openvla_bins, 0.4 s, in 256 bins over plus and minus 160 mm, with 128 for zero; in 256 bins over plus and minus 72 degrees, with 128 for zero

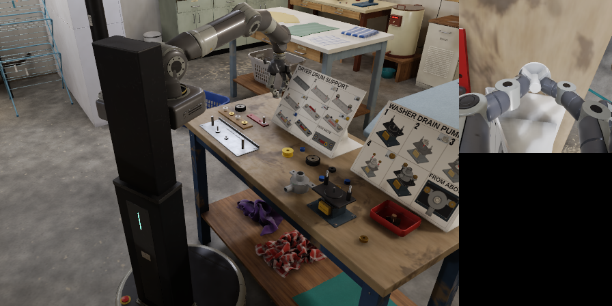R 244 -312 1981, 2 86 51, 79 -33 52, 10, tips 0 -18 175, 30 99 175, 0 14 178, -30 97 175. Base. Camera 866, -2 -86 -51

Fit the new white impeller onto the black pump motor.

126 64 90 128 128 128 0 128 131 127 128 125 129 128 124 126 128 126 129 128 128 128
